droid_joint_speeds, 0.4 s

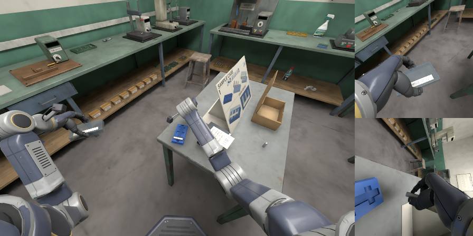R joints -12 44 -21 68 -21 -71 3, 659 -68 63, 25 -47 -84, 94 34 8, 4, tips 15 32 124, 16 58 126, 7 45 63, -10 42 56, -22 42 51. L joints 57 35 -15 104 37 -100 9, 461 418 142, 16 -33 -93, -91 -42 0, 61, tips 15 -8 124, 24 -84 125, 6 -85 125, -10 -43 55, -22 -42 51. Torso joints 552. Base. Camera 114 5 594, 69 2 -73, 3 -100 0

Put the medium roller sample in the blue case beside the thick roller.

[-0.10, -0.16, 0.36, 0.43, 0.40, -0.31, 0.49, 1.00, 0.000, 0.000, 0.000, 0.000, 0.000, 0.000, 0.000, 0.000, 0.000, 0.000, 0.000, 0.000, 0.000, 0.000, 0.000, 0.00, 0.00, 0.00, 0.00, 0.00, 0.00, 0.00, 0.51, 0.000, 0.000, 0.000, 0.000, 0.000, 0.000, 0.000, 0.000, 0.000, 0.000, 0.000, 0.000, 0.000, 0.000, 0.000, 0.000, 0.000, 0.000, 0.000]
